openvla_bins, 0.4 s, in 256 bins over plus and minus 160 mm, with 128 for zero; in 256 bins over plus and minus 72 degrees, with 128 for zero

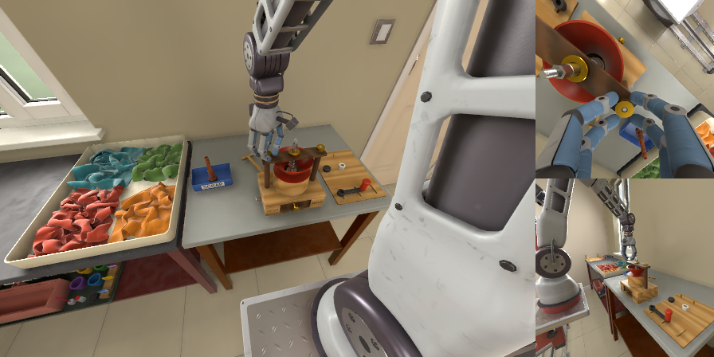R -3 -80 553, 0 68 73, -60 59 -55, 15, tips 18 -16 147, 18 16 146, -18 16 146, -18 -15 147. Camera 583, 0 -68 -73

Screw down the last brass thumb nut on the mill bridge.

128 129 129 128 76 73 31 128 128 128 128 128 128 128 128 128 128 128 128
